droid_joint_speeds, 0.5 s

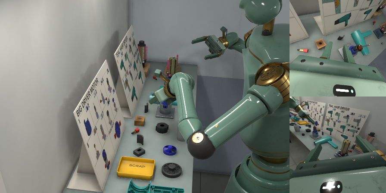R joints -29 31 61 119 -71 79 -113, 345 -437 185, 78 62 -7, 59 -70 40, 110. L joints 65 32 -62 123 -164 81 18, 519 9 111, 52 -55 -66, -64 -76 13, 35. Torso joints 225. Base. Camera 384 1412 851, 11 -88 -46, -99 -14 3

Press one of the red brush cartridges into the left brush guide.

[0.00, 0.00, 0.00, 0.01, 0.00, 0.00, 0.01, 0.00, 1.44, -0.10, -1.61, -0.03, 0.02, -0.33, 1.95, 0.66, -0.001, 0.000, 0.000, 0.000]
